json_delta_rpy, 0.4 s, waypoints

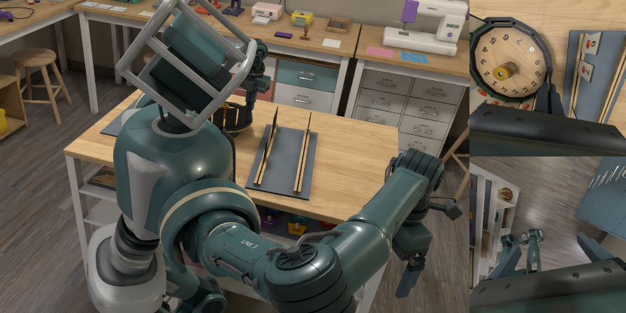R 343 -337 254, 0 0 -100, 0 -100 0, 110. L 389 526 130, -2 2 -100, 74 -67 -2, 3. Base. Camera -115 -772 835, 28 78 -55, 95 -29 7

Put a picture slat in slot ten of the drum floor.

{"right": {"position": {"x": 0.0, "y": -0.1, "z": 0.0}}, "left": {"position": {"x": -1.9, "y": -3.0, "z": -4.0}, "rotation": {"roll": 0.0, "pitch": 0.0, "yaw": -1.7}, "grip": 0.00}, "base": {"forward": -0.2, "left": 0.1, "turn_left": 0.0}}
